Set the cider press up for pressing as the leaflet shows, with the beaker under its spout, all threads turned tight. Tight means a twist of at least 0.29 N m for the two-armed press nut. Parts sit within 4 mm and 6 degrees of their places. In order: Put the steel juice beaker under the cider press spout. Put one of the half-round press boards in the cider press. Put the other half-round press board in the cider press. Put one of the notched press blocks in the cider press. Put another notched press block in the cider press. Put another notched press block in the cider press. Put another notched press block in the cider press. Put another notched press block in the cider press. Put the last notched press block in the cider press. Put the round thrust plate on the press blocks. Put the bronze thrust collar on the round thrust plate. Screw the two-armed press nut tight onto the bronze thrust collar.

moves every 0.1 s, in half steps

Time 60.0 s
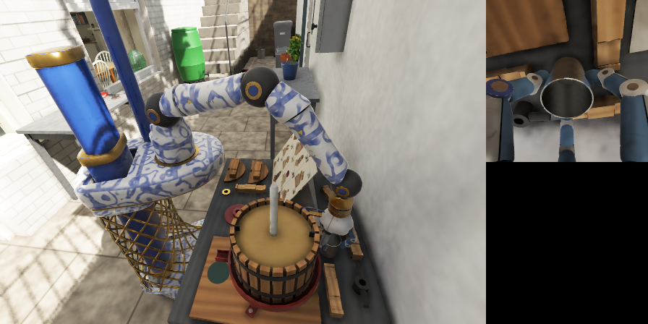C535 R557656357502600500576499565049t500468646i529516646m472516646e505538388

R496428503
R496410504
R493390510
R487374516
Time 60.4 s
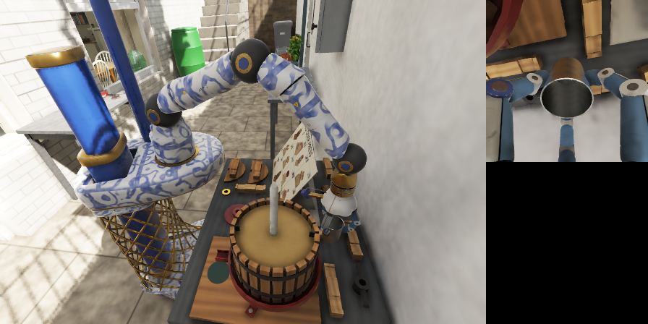C535 R556635358502600500576499565049t500468646i529516646m472516646e501524391

R481368520
R471370521
R458374521
R445380520
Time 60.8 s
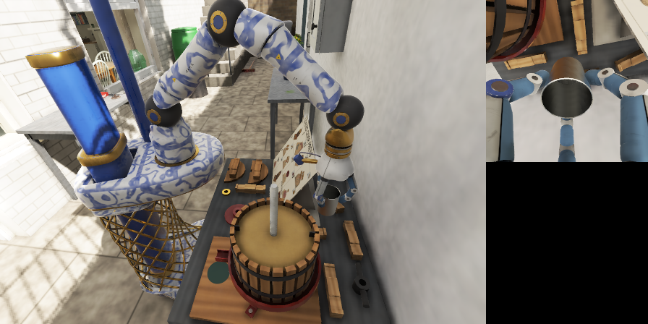C535 R549608363502600500576498565049t500468646i529516646m472516646e489504397

R428390515501504503500
R411404509501508503500
R394422498501514503500
R381440487501520503500
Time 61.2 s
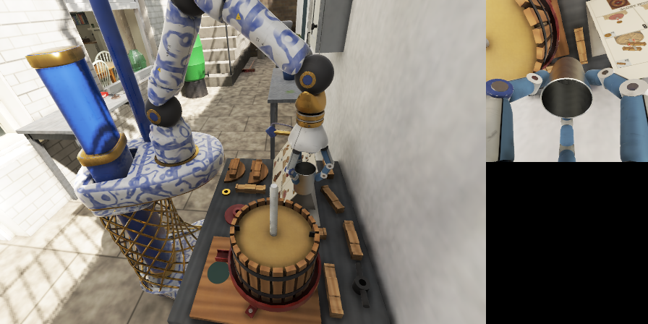C535 R529589364502600499581498559049t500468646i529516646m472516646e471488403

R373460477501522503500
R370476469501522503500
R372488461501524503500
R374498457501526503500
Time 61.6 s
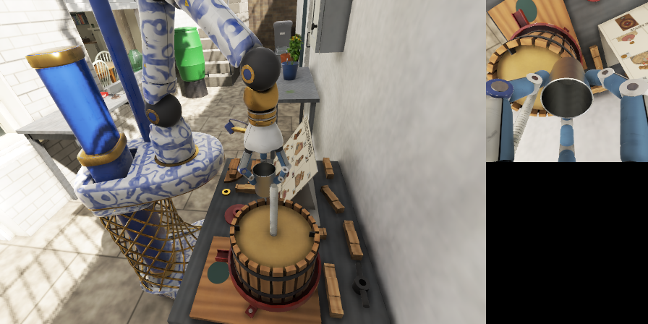C535 R502584356502600499590498544049t500468646i529516646m472516646e452480406

R374508453501526503500
R376516449502528501500
R378526448502530501500
R382536450501528503500i487494496m512494496
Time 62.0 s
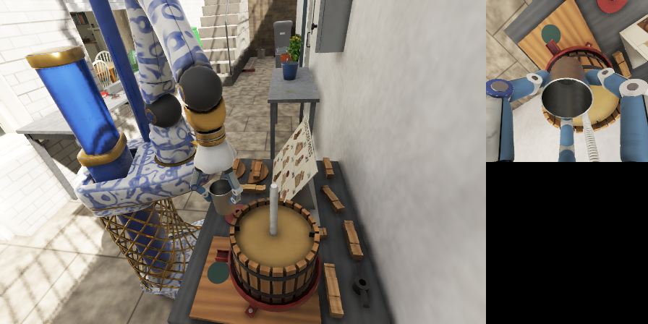C535 R476589346502600500597498525049t500468646i529517646m472516646e444478405

R398552458501526503500
R416566467499524502500
R441586479499524502500
R462602492499522502500
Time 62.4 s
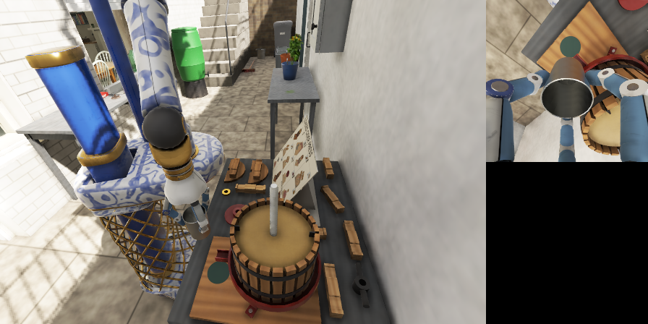C535 R460605340502600500600498507049t500468646i529517646m472516646e447481396

R483618503499522502500
R496624509499522502500
R502624510500520500500
R503618508498518499500
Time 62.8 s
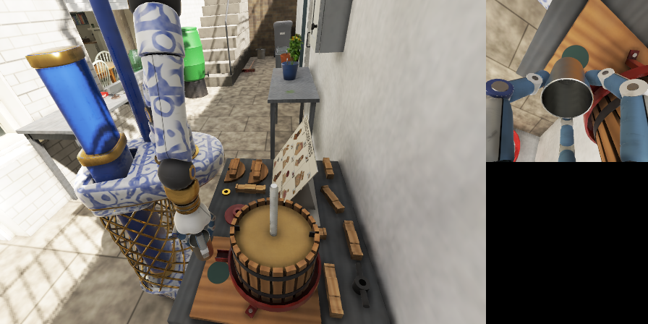C535 R458631341501600500600499492049t500468646i529517646m472516646e457492377

R504606506498514499500
R504592504498510499500
R505572503498506499500
R504552502
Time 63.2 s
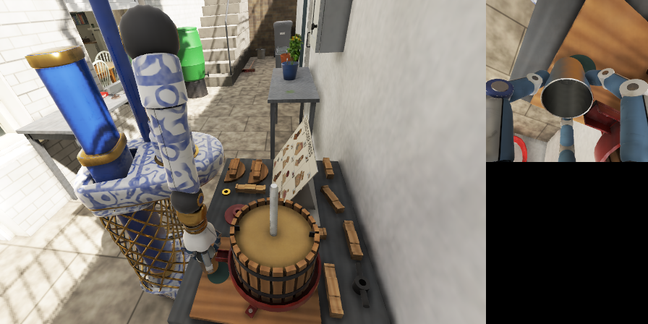C535 R459650342501600500599499485049t500468646i529517646m472516646e457505360

R502528501
hold
hold
hold
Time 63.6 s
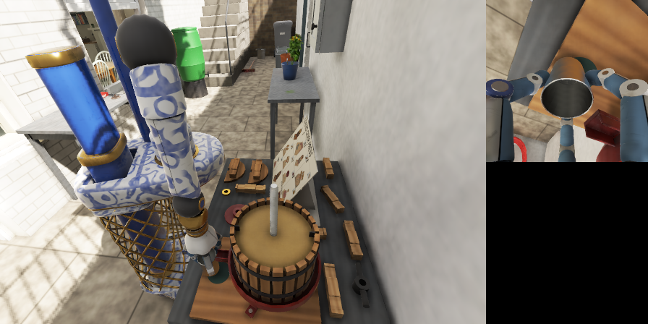C535 R459652342501600499599499485049t500468646i529517646m472516646e456508357

R511500496
R523502494501500503500
R528504494
R528504494499500502500
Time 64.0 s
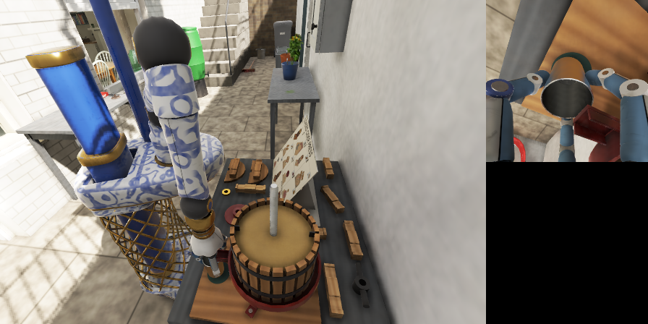C535 R464653341500600500599500485049t500468646i529517646m472516646e461509359

R516508495499502502500
R507514499
R502510501500500500500
hold
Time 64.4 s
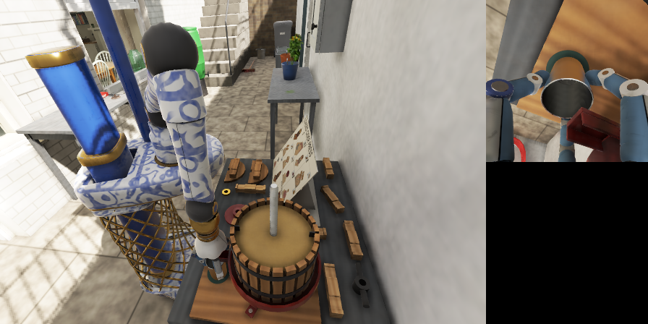C535 R465655341499600500599501485049t500468646i529517646m472516646e464512359

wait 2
R498500499t500508497i490495497m510496497
Rt500503499i497498499m503499499
Rt500499500i501500500m499500500
Rt500498500i501501500m499500500
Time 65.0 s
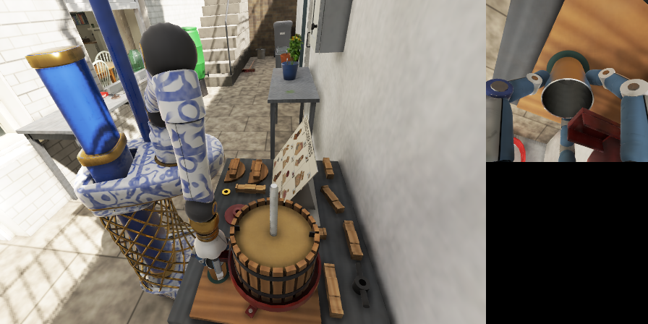C535 R465655341499600499599501485051t500467646i530517646m471517646e464512358

Rt500498500i501501500m499500500
Rt500498500i501501500m499501500
Rt500498500i502501500m498501500
R500498500t500492500i506504500m493504500
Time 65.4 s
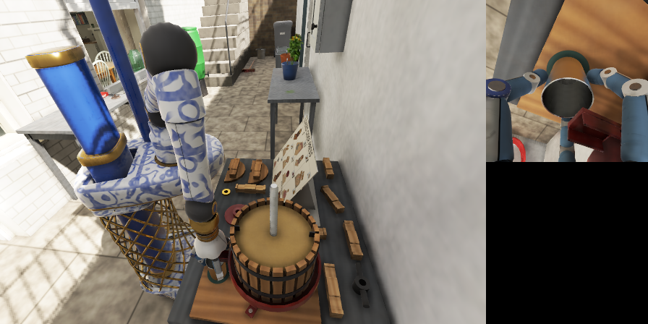C535 R465655341499600499599501485056t500464646i532519646m469518646e464512358

R500494500i506503500
R500484500
R500472500
R501458503i501500501m499501501e515468537
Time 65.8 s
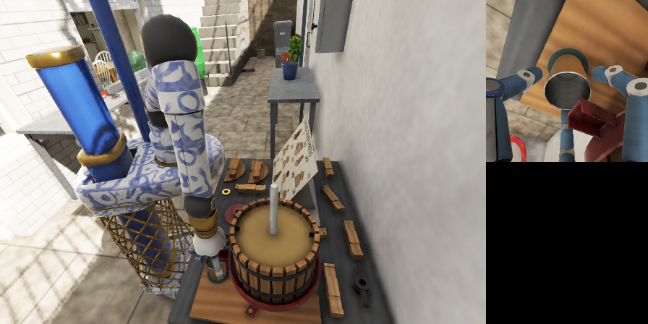C535 R465650341499600499599501485069t500458646i537521646m464521646e464509361

R501444503e517458551
R500422504e511444568
R500404509t500502500i498499500m502499500e502434586
R500392522i497499499m503498499
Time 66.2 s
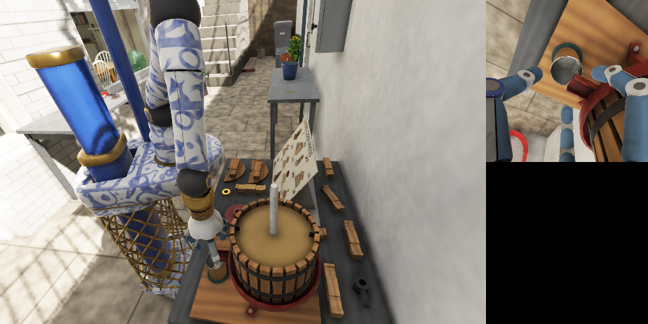C535 R465632342500600499599500485068t500458646i537521647m464521647e466497375

R502386532t500506499i492496498m508495498
R505384547t500500501i499500500m500499500
R508388560t500504500i495497500m505497500
R510398574t500500501i501501501m498501501
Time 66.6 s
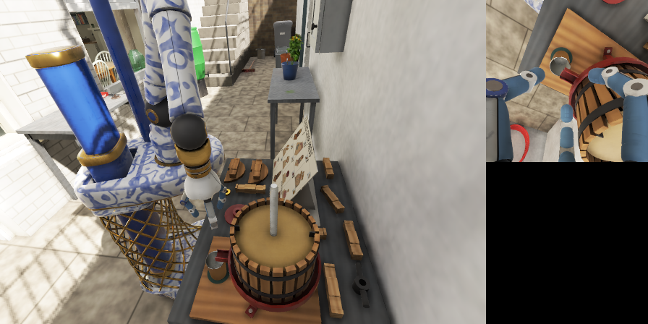C535 R467608353500600498599500485059t500461647i532519646m468518646e456482400

R512408584
R514418597t500499500
R516428602
R518438607i501500500
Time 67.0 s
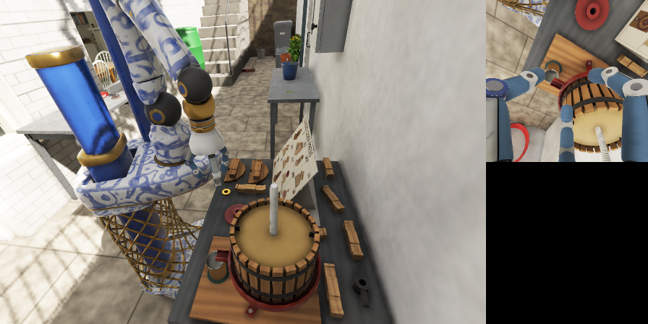C535 R471591374500600499599500485061t500461647i533520646m466519647e424476413

R517448614
R518462603501500503500
R511480559
R506494519
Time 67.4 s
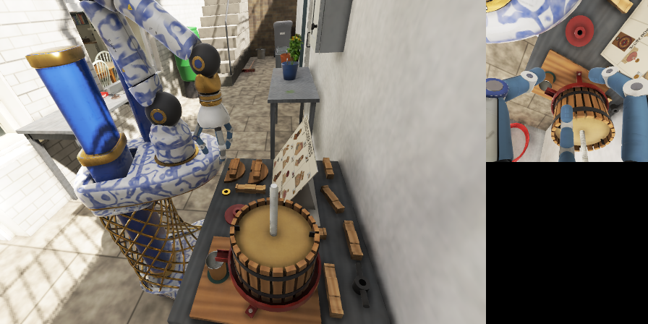C535 R473584391499600499599501485062t500461647i534519646m466519647e409478415

hold
R500500500
hold
hold
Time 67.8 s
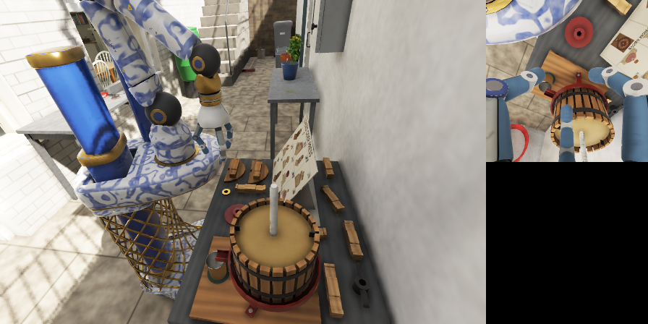C535 R473584391499600500599501485062t500461647i534519646m466519647e409478415

B507498500
B518494500
B529491500
B536489501
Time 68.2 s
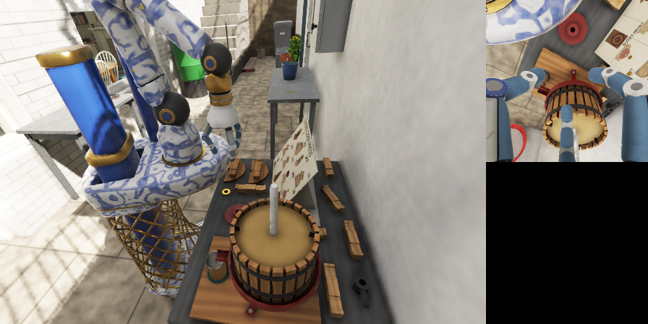C535 R483584390499600500599501485062t500461647i534519646m466519647e416478414

B538488501
B535489501
B528491500
B517495500
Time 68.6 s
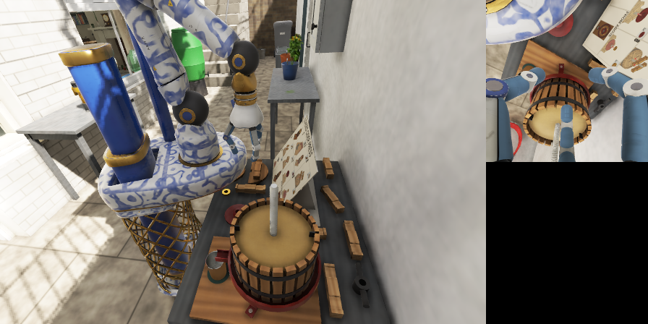C535 R497584388499600500599501485062t500461647i534519646m466519647e431478412

hold
hold
hold
hold
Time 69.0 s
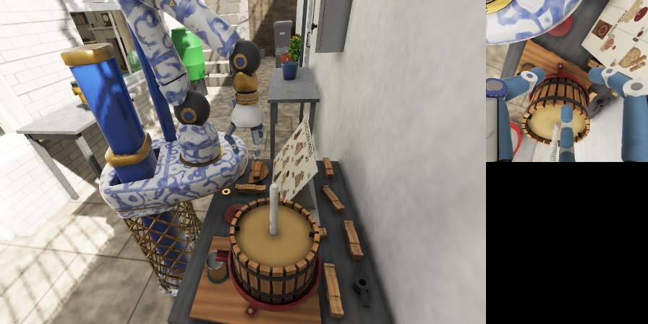C535 R497584388499600500599501485062t500461647i534519646m466519647e433478412

hold
hold
R499478511
R501456525
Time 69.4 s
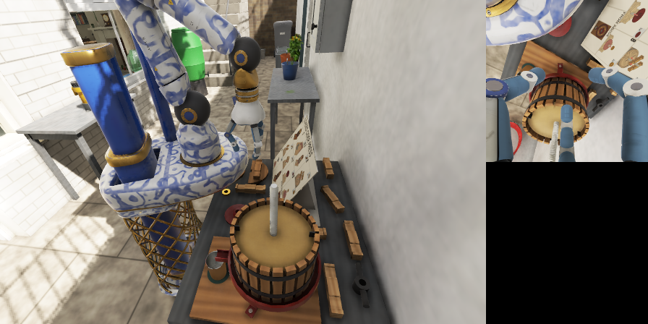C535 R497581390499600500599501485062t500461647i534519646m466519647e431478412

R504450555
R507456584500500500500
R511472608
R511492622
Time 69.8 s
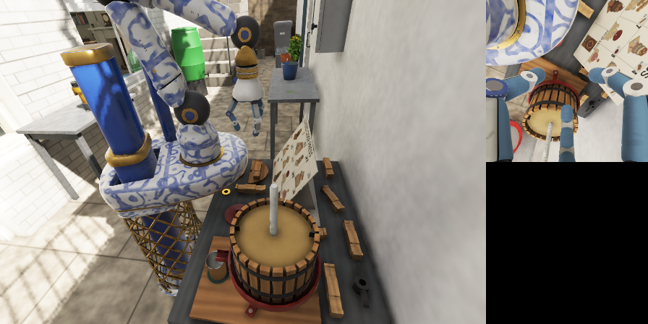C535 R499573409499600499599500485062t500461647i534519646m466519647e423481413

R512514627503500499500
R511530626
R506548622503500499500
R501562614
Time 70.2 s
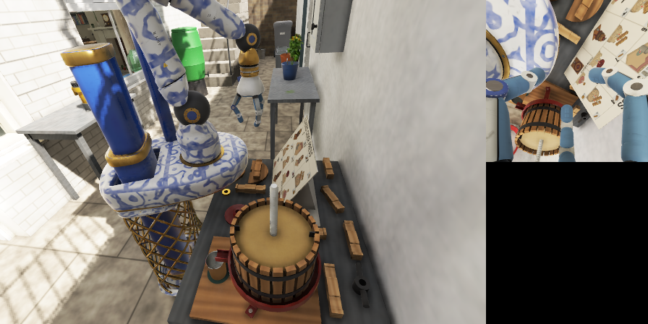C535 R501581436500600498599500485062t500461647i534520646m466519647e432478413

R495574609504500497500
R489582602
R482590594
R475596586
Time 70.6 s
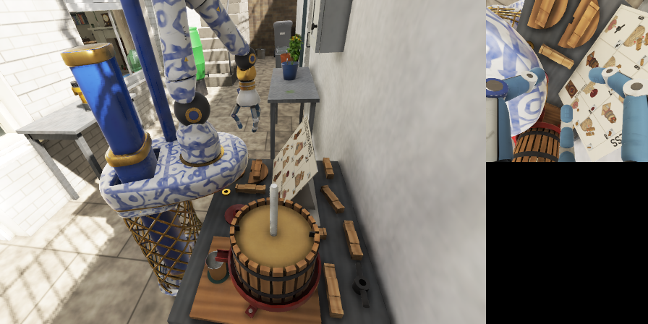C535 R498599457500600498599499485062t500461647i534520646m466519647e453475420

R467600580
R459604573505498498500
R453608566e588546611
R449610557504500500500e547558638
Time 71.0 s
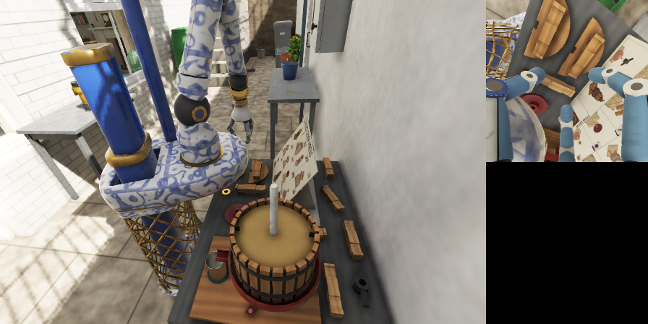C535 R489621472501600499599499485062t500461647i534520646m466519647e478482437

R447614547
R447614538
R457608528502500501500
R471596517
